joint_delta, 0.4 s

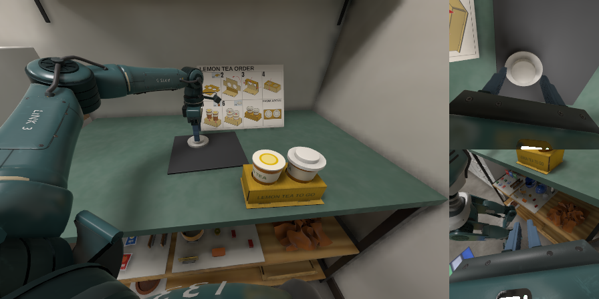R joints 110 109 -103 112 -39 85 -78, 292 -357 77, 10 82 -56, 99 -12 -1, 14. L joints 117 44 -123 70 -68 84 -43, 555 352 53, 1 2 -100, -89 -46 -2, 70. Torso joints 275. Base. Head 24 36. Camera 109 35 359, 74 33 -59, 40 -91 0

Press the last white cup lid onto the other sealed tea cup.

L481507497508491478502500 B500500500
